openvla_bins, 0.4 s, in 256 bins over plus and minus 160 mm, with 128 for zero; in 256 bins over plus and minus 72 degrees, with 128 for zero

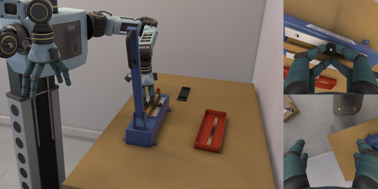R -281 -24 914, -3 92 38, 57 -30 77, 112, tips 19 -66 131, 19 66 131, -19 66 131, -19 -66 131. L 27 26 1362, 9 92 39, -10 -39 92, 18, tips 20 17 131, 19 -17 131, -19 -7 128, -19 7 128. Base. Camera 640, 3 -92 -38

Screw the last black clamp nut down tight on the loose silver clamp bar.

128 128 128 128 128 128 255 128 128 128 128 128 128 128 128 128 128 128 128 128 128 128 127 129 128 8 128 129 129 128 125 129 128 126 128 128 129 128 128 128 128
